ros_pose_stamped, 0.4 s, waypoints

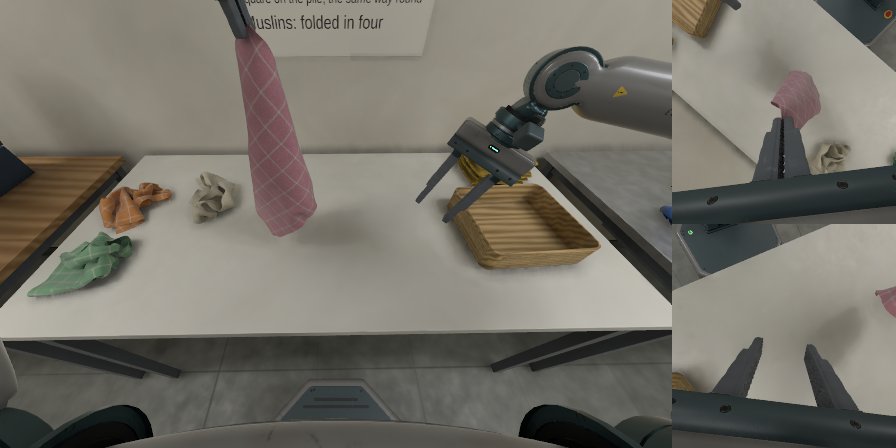R 487 -214 227, -3 38 -93, 56 77 29, 58. L 576 137 511, 9 -19 -98, -74 64 -19, 3. Base. Head 0 49. Camera 133 -1 575, 66 0 -75, 0 -100 0
right_pose: {position: {x: 0.4869, y: -0.2139, z: 0.2268}, orientation: {x: -0.287, y: -0.938, z: -0.179, w: 0.073}}
right_gripper: {position: 0.0580}
left_pose: {position: {x: 0.5764, y: 0.1373, z: 0.5115}, orientation: {x: -0.411, y: 0.905, z: -0.106, w: 0.002}}
left_gripper: {position: 0.0028}
base: {forward: 0.0000, left: 0.0000, turn_left: 0.000}
head: {pan: -0.001, tilt: 0.850}

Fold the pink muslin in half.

right_pose: {position: {x: 0.4905, y: -0.2050, z: 0.2281}, orientation: {x: -0.325, y: -0.914, z: -0.226, w: 0.094}}
left_pose: {position: {x: 0.5717, y: 0.1320, z: 0.5118}, orientation: {x: -0.323, y: 0.941, z: -0.097, w: 0.020}}
left_gripper: {position: 0.0059}
base: {forward: 0.0000, left: -0.0002, turn_left: 0.000}
head: {pan: -0.001, tilt: 0.848}
